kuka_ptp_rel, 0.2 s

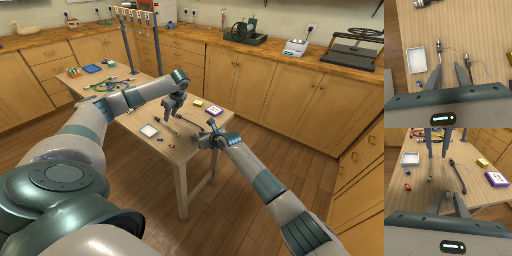R joints 50 -17 -69 62 -135 41 -5, 602 423 818, 26 77 -58, 95 -31 1, 36. L joints 51 61 -49 89 52 -102 -73, 595 605 854, 1 36 -93, 100 -2 1, 42. Torso joints 690. Camera 120 58 1422, 57 47 -67, 64 -77 0

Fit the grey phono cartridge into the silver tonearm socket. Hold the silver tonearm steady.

R: PTP_REL {A1 0.98, A2 0.08, A3 0.65, A4 2.02, A5 -1.11, A6 2.21, A7 2.27}
R: GRIP(41.9)
L: PTP_REL {A1 -1.33, A2 1.80, A3 0.37, A4 1.12, A5 1.04, A6 1.02, A7 -0.47}
